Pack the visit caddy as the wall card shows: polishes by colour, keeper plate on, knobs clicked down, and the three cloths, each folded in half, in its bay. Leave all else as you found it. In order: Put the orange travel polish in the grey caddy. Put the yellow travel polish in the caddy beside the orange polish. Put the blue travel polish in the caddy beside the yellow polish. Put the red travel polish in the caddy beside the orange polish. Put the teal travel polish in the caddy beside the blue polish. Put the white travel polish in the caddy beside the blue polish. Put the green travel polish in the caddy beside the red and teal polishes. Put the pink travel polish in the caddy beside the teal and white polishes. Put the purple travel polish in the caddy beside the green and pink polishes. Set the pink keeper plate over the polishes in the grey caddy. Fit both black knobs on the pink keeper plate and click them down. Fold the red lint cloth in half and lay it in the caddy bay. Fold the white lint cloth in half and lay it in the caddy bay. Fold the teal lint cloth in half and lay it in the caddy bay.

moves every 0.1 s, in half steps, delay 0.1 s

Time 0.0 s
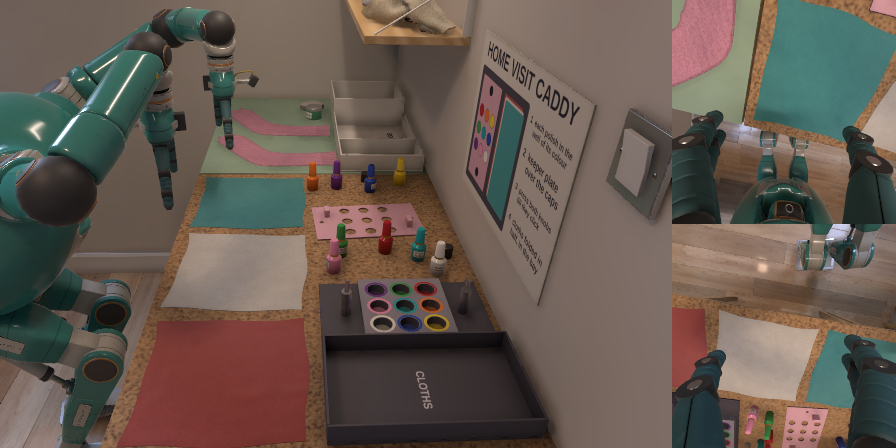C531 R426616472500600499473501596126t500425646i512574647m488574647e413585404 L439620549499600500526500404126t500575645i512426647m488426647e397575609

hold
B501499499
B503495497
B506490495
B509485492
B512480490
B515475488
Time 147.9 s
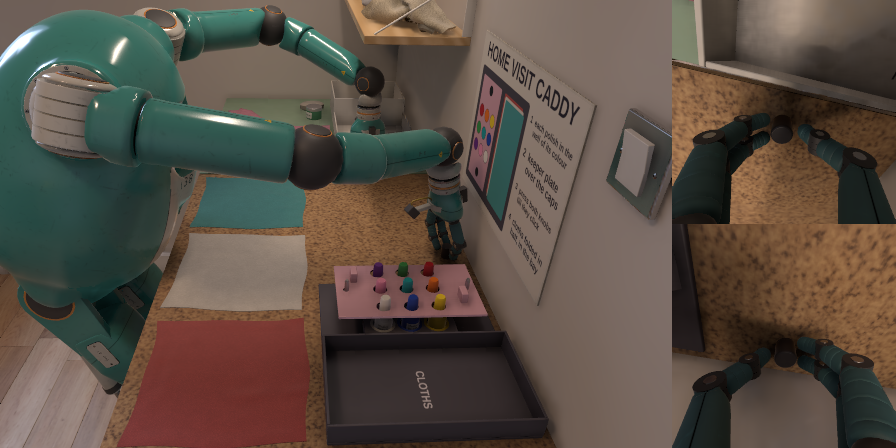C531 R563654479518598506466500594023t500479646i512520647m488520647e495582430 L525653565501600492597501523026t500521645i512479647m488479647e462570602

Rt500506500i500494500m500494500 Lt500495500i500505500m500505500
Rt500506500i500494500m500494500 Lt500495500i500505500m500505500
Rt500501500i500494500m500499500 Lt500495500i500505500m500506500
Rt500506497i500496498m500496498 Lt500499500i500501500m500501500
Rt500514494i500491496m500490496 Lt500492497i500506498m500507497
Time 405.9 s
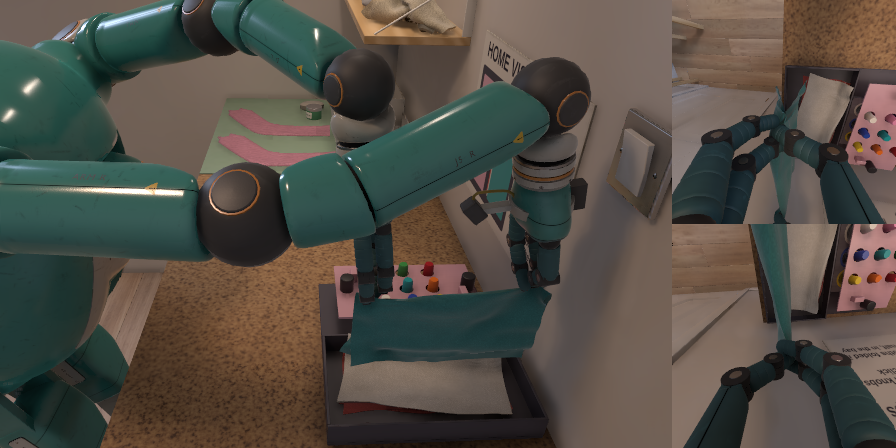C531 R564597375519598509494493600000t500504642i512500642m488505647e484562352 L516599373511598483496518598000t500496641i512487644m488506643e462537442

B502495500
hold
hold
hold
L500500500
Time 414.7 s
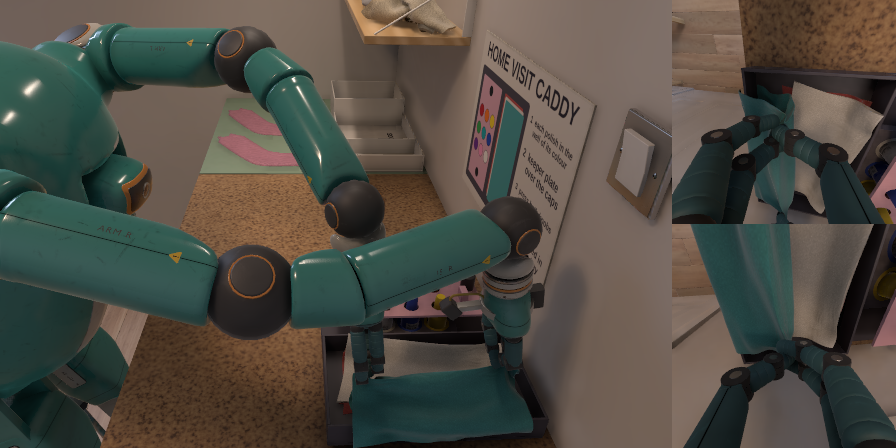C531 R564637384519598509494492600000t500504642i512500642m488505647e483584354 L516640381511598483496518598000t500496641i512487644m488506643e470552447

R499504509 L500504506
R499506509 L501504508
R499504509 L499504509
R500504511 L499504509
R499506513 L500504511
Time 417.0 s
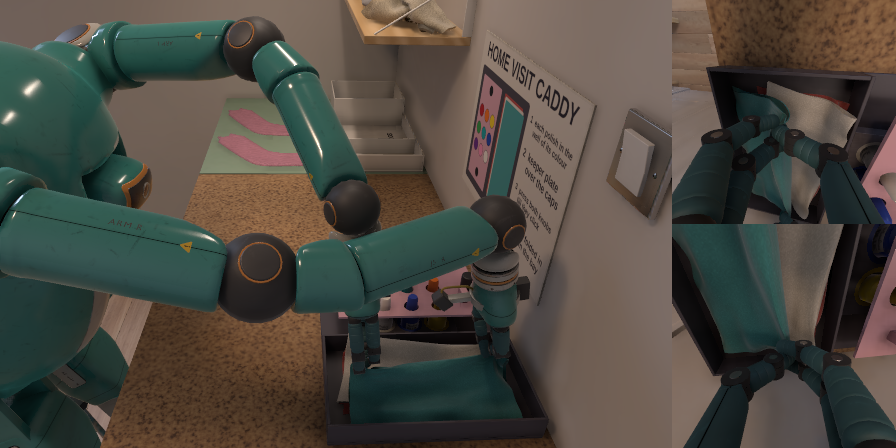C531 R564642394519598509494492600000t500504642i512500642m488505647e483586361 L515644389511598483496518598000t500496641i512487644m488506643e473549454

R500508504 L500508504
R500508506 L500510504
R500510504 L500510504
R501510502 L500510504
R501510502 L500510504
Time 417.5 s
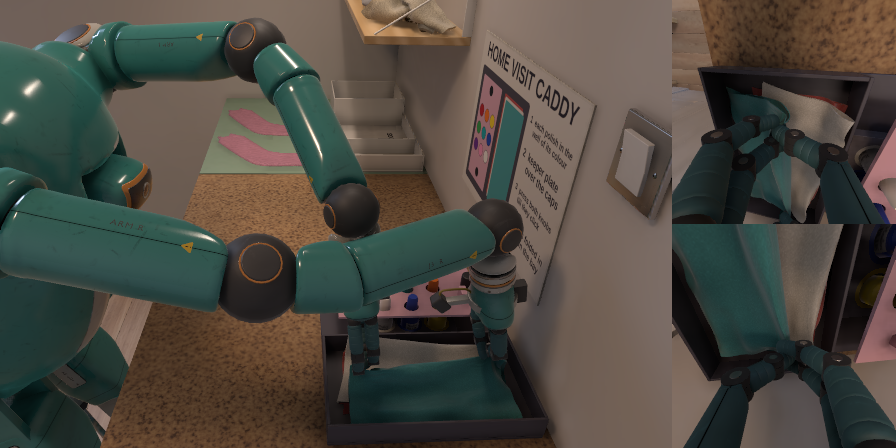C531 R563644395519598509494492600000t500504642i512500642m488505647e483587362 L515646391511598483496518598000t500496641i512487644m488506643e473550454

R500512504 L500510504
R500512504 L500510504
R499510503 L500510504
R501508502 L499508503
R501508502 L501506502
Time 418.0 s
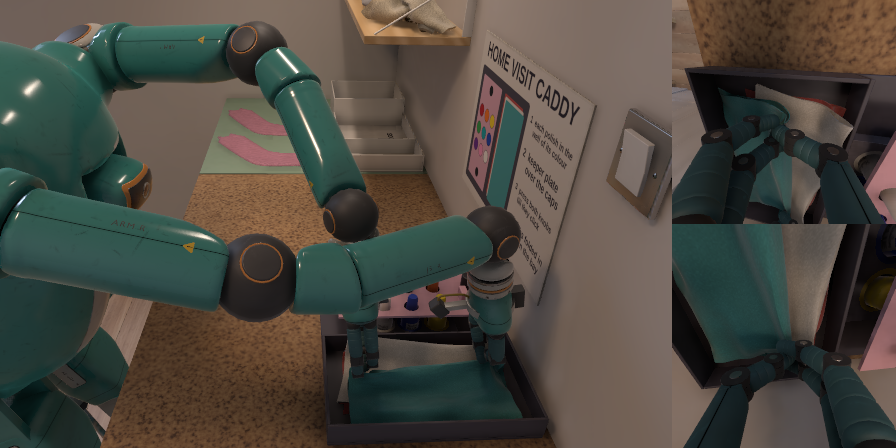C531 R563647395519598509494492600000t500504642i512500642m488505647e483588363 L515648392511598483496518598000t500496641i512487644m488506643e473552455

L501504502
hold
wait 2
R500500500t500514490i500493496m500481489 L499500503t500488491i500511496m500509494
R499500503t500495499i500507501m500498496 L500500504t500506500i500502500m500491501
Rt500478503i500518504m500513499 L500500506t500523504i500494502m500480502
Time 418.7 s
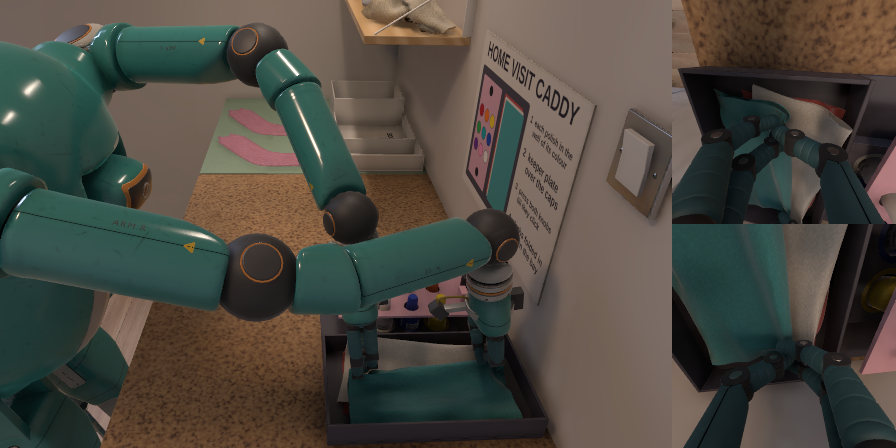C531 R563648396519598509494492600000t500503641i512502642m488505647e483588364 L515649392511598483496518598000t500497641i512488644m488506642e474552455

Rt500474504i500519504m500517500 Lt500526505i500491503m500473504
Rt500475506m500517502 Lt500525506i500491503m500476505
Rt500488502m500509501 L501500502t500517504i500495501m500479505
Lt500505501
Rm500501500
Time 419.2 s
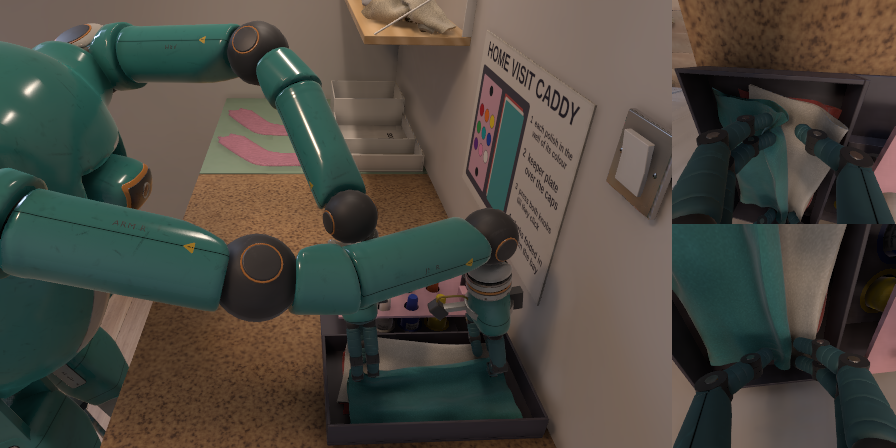C531 R563648396519598509494492600025t500478646i512520646m488521647e483588364 L515649393511598483496518598026t500522645i512479647m488481646e474551456

Rm500499500
Rm500499500
hold
L500498500
R500498500
R500496500 L500496500
R500494500 L500494500
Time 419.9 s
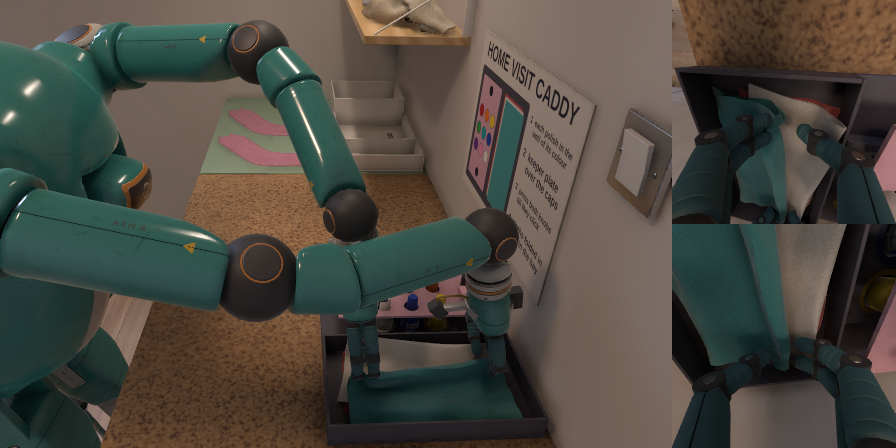C531 R563648396519598509494492600026t500477645i512520646m488521646e483588364 L515649393511598483496518598027t500523646i512479646m488479646e474551456

R501490502 L500490500
R501486502 L499486498
R500482500 L499482498
R499478498 L500478500
R499472498 L500472500
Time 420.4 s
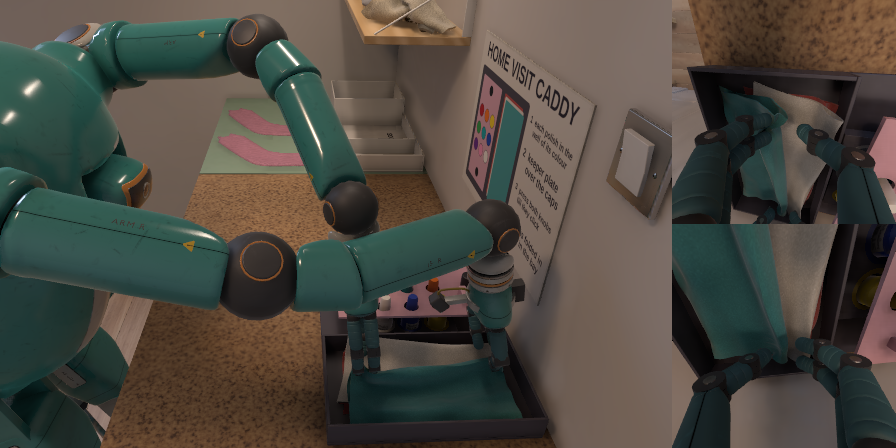C531 R563643396519598509494492600026t500477645i512520646m488521646e483586363 L515644393511598483496518598027t500523646i512479646m488479646e473548457

R498466501 L499468498
R497464499 L499466498
R499462496 L499464498
R497464497 L499466498
R498466501 L499468498
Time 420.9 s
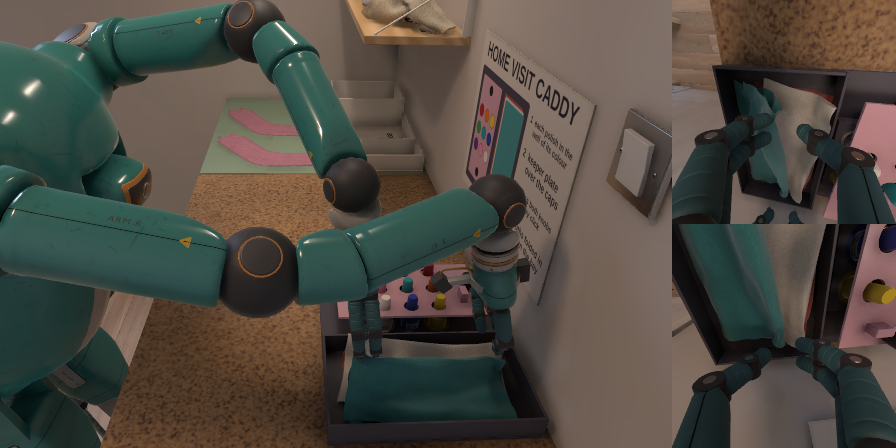C531 R563633396519598509494492600026t500477645i512520646m488521646e484583360 L515635393511598483496518598027t500523646i512479646m488479646e472542458

R498472501 L501474497
R498478501 L500480500
R497490499 L500490500
hold
hold
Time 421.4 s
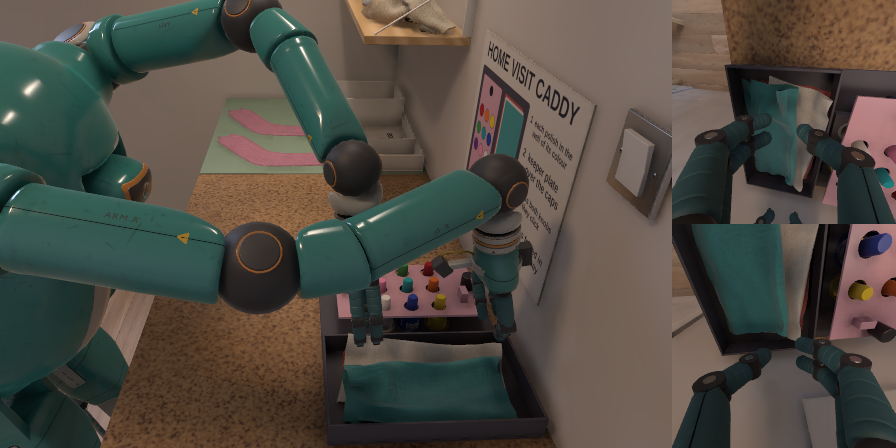C531 R562629396519598509494492600026t500477645i512520646m488521646e484581359 L515631392511598483496518598027t500523646i512479646m488479646e472540458

L500500500
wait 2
R497490499t500492500i500510500m500509500 L498490501t500508500i500491500m500491500
R495480498t500483500i500518500m500518500e502488489 L495480504t500517500i500483500m500483500
R494472496t500476500i500525500m500525500 L493474505t500524500i500476500m500476500
R492470495t500474500i500526500m500527500 L491472505t500526500i500474500m500474500
R490468495i500519500m500519500 L490468508
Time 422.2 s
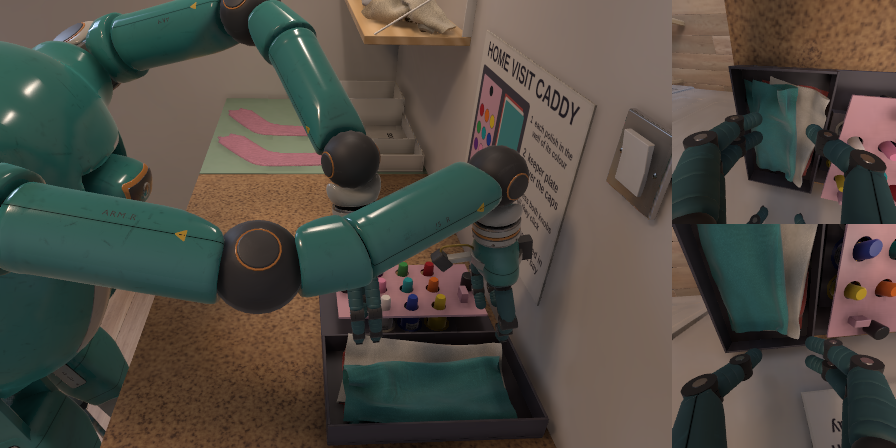C531 R561624395519598509494493600071t500455646i512543647m488544647e484579357 L514626393511598483496518598072t500545646i512456647m488457647e471536460

R490464495 L488464509
R486462492 L487464511
R484462491 L486462514
R481466490 L484466515
R480470488 L482468515
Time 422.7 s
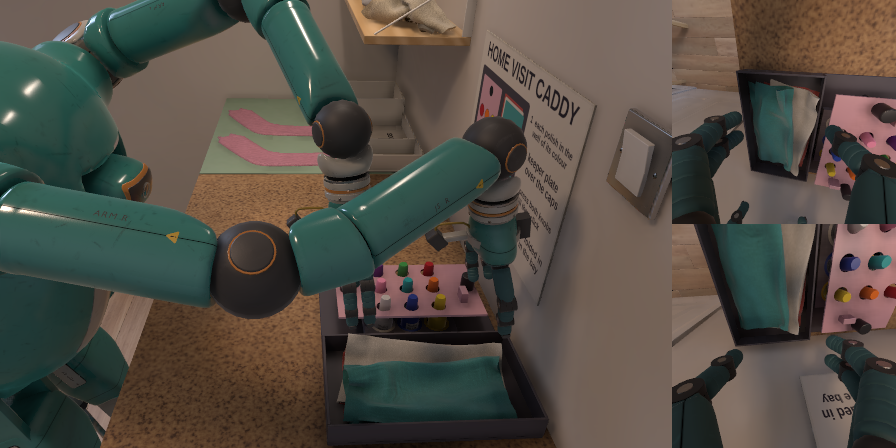C531 R557614393520598509494492600091t500445645i512554647m488554647e484577351 L510616397511598483496518598092t500555646i512446647m488446647e468527464

R478476487499500503500 L481474518
R477480485 L480476521503500501500
R475482486499500503500 L481478524503500503500
R472482483499500503500 L480480525503500503500
R469482482498500505500 L476480526503500503500
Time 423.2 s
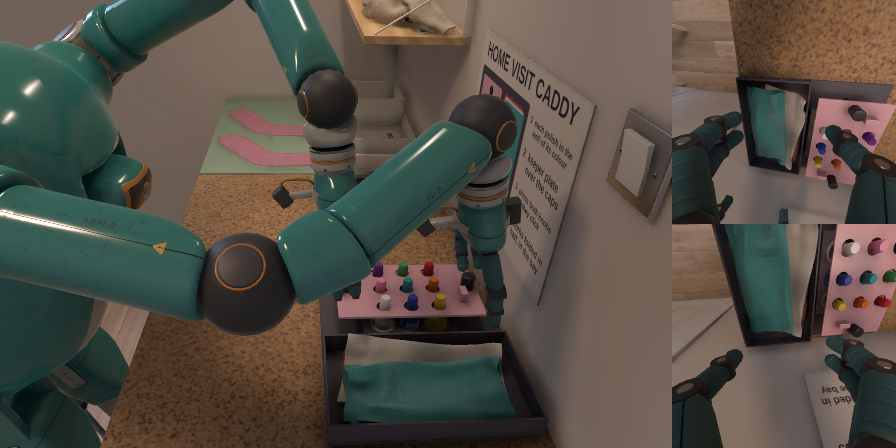C531 R551609389518598508494493600092t500445645i512554647m488554647e483577345 L506610402510598484496516599092t500555646i512446647m488446647e466520470

R469482480 L475480529
R466482479500500504500e491490465 L474482533503500503500
R465484477500500504500e490482457 L473482536
R463486476498500505500e487478456 L471484537503500503500
R461488476e485478456 L472486539505500502500
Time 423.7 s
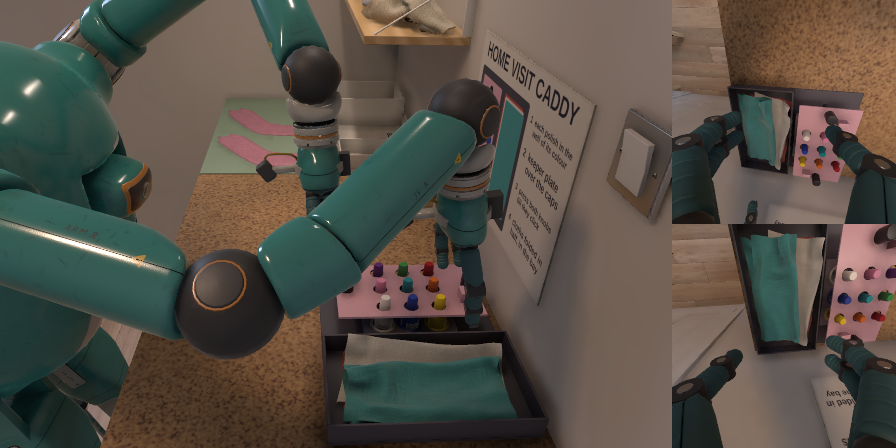C531 R541604383514599506494495600092t500445645i512554647m488554647e480574335 L498605411508599487496514599092t500555646i512446647m488446647e462513478

R463486476499500503500e483476455 L473484540
R462490474500500504500e482476458 L473486540503500501500
R460492475498500505500e480476458 L471490541503500503500
R460490475e477472457 L473490540503500503500
R462494474500500504500e476474460 L473494540503500503500
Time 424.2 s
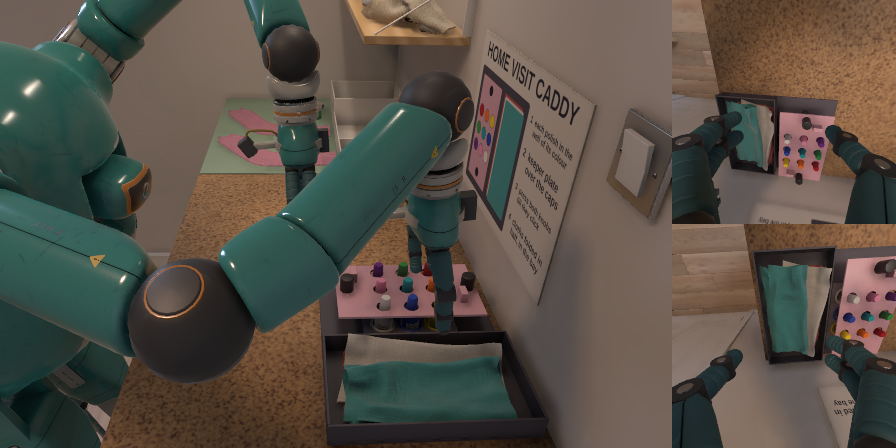C531 R530602376512599504494496600092t500445645i512554647m488554647e475568323 L490602422507599490495511599092t500555646i512446647m488446647e456507487

R464494473500500504500e477474462 L472494539
R465496475e476482464 L474496538503500501500
R464498478499500503500 L476498537503498503500
R469496480499500503500 L480494531
R471500481 L480500531503500501500
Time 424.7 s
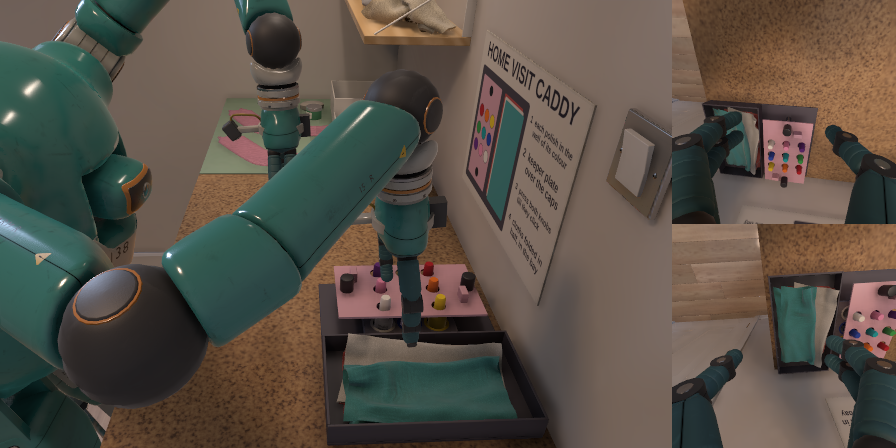C531 R522600370510599504494497600092t500445645i512554647m488554647e468564314 L484600431506599491495509599092t500555646i512446647m488446647e452503495

R476500481499500503500 L483500528
R477500485 L485500523503500501500
R486500492 L490500512
hold
hold
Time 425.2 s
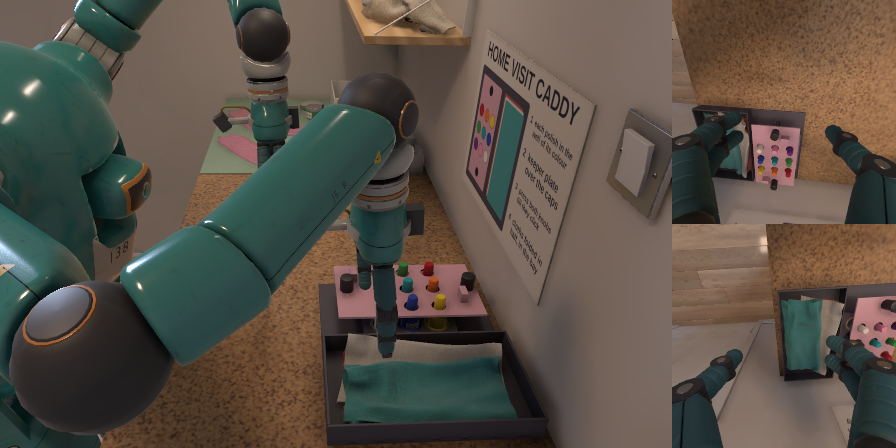C531 R516600367509600503494497600092t500445645i512554647m488554647e465563310 L480600437505600493495507600092t500555646i512446647m488446647e449502498

hold
hold
hold
hold
hold
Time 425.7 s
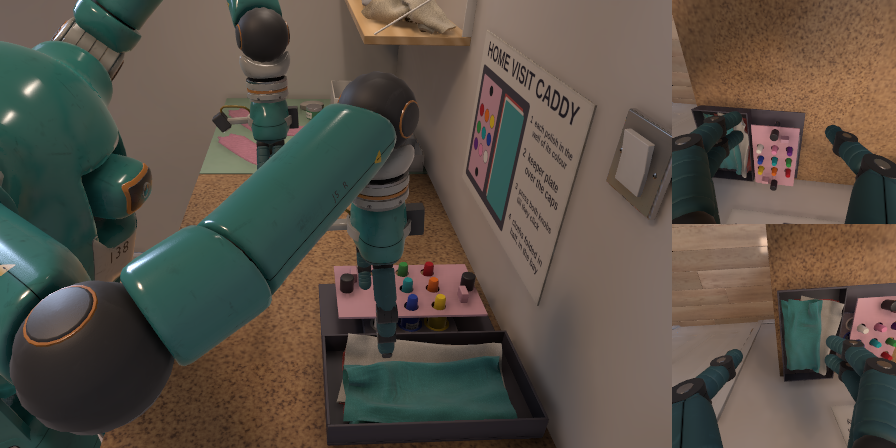C531 R516600367508600503494497600092t500445645i512554647m488554647e465563311 L480600437505600493495507600092t500555646i512446647m488446647e449502498

hold
hold
hold
hold
hold
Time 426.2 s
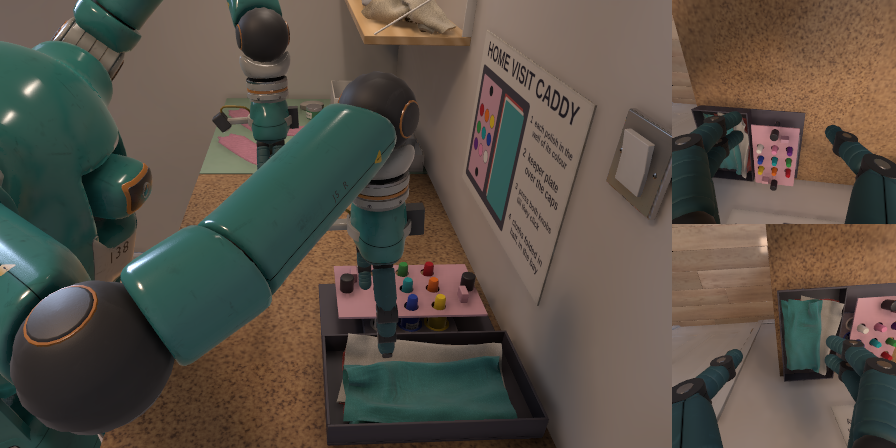C531 R516600367508600503494497600092t500445645i512554647m488554647e466563311 L480600437505600493495507600092t500555646i512446647m488446647e449502498

done
